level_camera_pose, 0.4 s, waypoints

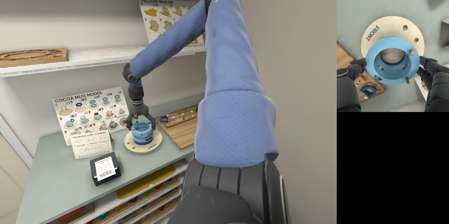R -164 550 706, 1 100 10, -99 0 10, 123, tips 0 -75 177, 15 71 178, -15 71 178. Base. Head -60 32. Camera 663, 0 53 85, 100 0 0
R459637427501600510401500510123t500500500i500500500m500500500 B500500500 E500500

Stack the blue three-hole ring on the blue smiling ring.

R459643427500600510401499510108t500533501i500476501m500474501
